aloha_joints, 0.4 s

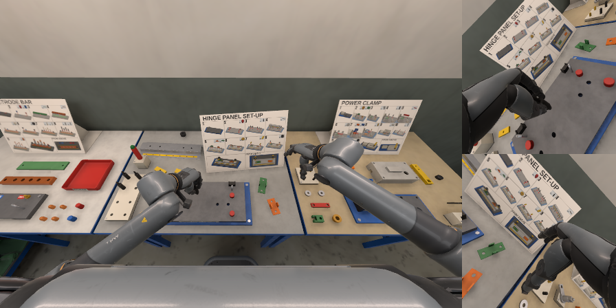R joints -4 65 -19 132 36 -59 34, 481 -264 190, 0 -1 -100, 97 26 -1, 96, tips 17 -13 122, 29 106 123, 6 107 125, -18 107 121. L joints -11 46 -35 139 11 -65 31, 397 143 143, 0 -1 -100, -92 39 0, 9, tips 16 -33 124, 25 -60 126, 6 -57 124, -14 -43 56. Torso joints 817. Base. Head 0 52. Camera 125 0 715, 61 0 -79, 0 -100 0
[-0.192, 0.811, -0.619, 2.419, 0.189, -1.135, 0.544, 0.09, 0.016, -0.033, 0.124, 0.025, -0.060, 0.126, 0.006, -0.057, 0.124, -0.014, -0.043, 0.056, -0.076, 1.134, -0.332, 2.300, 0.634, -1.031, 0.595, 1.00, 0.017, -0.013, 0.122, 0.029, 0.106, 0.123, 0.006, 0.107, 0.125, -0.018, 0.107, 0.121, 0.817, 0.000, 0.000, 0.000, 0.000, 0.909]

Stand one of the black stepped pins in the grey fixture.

[-0.092, 0.557, -0.904, 2.280, -0.124, -1.251, 0.675, 0.00, 0.019, -0.045, 0.121, 0.024, -0.051, 0.123, 0.006, -0.054, 0.123, -0.013, -0.043, 0.056, -0.078, 1.134, -0.331, 2.301, 0.634, -1.030, 0.595, 1.00, 0.017, -0.013, 0.122, 0.029, 0.106, 0.124, 0.006, 0.107, 0.125, -0.018, 0.107, 0.121, 0.817, 0.000, 0.000, 0.000, 0.000, 0.908]
